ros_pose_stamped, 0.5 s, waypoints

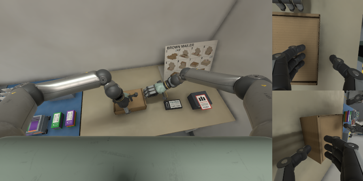R 499 -84 87, -15 76 -63, -12 62 78, 32, tips 0 -25 145, 23 24 146, 0 24 147, -23 24 146. L 401 49 122, 4 -27 -96, -99 -16 0, 59, tips 0 39 145, 23 -38 147, 0 -38 147, -23 -41 148. Base. Head 0 60. Camera 124 0 811, 50 0 -87, 0 -100 0
right_pose: {position: {x: 0.4993, y: -0.0837, z: 0.0866}, orientation: {x: 0.086, y: -0.899, z: -0.427, w: 0.045}}
right_gripper: {position: 0.0316}
right_thumb: {thumb_x: 0.0000, thumb_y: -0.0250, thumb_z: 0.1446}
right_index: {index_x: 0.0230, index_y: 0.0240, index_z: 0.1464}
right_middle: {middle_x: 0.0000, middle_y: 0.0243, middle_z: 0.1465}
right_ring: {ring_x: -0.0230, ring_y: 0.0239, ring_z: 0.1465}
left_pose: {position: {x: 0.4009, y: 0.0485, z: 0.1217}, orientation: {x: 0.753, y: -0.644, z: 0.106, w: 0.090}}
left_gripper: {position: 0.0593}
left_thumb: {thumb_x: 0.0000, thumb_y: 0.0389, thumb_z: 0.1451}
left_index: {index_x: 0.0230, index_y: -0.0380, index_z: 0.1465}
left_middle: {middle_x: 0.0000, middle_y: -0.0381, middle_z: 0.1468}
left_ring: {ring_x: -0.0230, ring_y: -0.0409, ring_z: 0.1479}
base: {forward: 0.0000, left: 0.0000, turn_left: 0.000}
head: {pan: 0.001, tilt: 1.046}

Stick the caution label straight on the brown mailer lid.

right_pose: {position: {x: 0.4959, y: -0.0991, z: 0.1267}, orientation: {x: 0.088, y: -0.930, z: -0.355, w: 0.037}}
right_gripper: {position: 0.0207}
right_thumb: {thumb_x: 0.0000, thumb_y: -0.0198, thumb_z: 0.1439}
right_index: {index_x: 0.0230, index_y: 0.0200, index_z: 0.1460}
right_middle: {middle_x: 0.0000, middle_y: 0.0200, middle_z: 0.1462}
right_ring: {ring_x: -0.0230, ring_y: 0.0208, ring_z: 0.1462}
left_pose: {position: {x: 0.4337, y: 0.1043, z: 0.1338}, orientation: {x: 0.490, y: -0.865, z: 0.105, w: 0.006}}
left_gripper: {position: 0.0993}
left_thumb: {thumb_x: 0.0000, thumb_y: 0.0593, thumb_z: 0.1452}
left_index: {index_x: 0.0230, index_y: -0.0583, index_z: 0.1467}
left_middle: {middle_x: 0.0000, middle_y: -0.0583, middle_z: 0.1469}
left_ring: {ring_x: -0.0230, ring_y: -0.0576, ring_z: 0.1470}
base: {forward: -0.0001, left: 0.0000, turn_left: 0.000}
